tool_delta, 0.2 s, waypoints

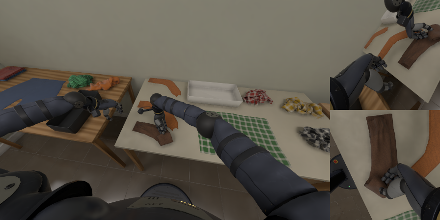R -18 626 342, 37 62 -69, -29 78 55, 20, tips 15 29 125, 21 65 126, 4 64 125, -13 65 122, -28 67 109. L -289 512 389, 0 100 0, -61 0 -79, 50, tips 15 -14 124, 21 -79 126, 4 -79 125, -13 -79 122, -28 -82 109. Base. Head 8 50. Camera 1474, 0 77 64, 100 0 0

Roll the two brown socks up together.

R501504491500500500499t500500500i500500500m500500500r500500500l500500500 L500500500500500498501t500500500i500500500m500500500l500500500 B499500500 E500500
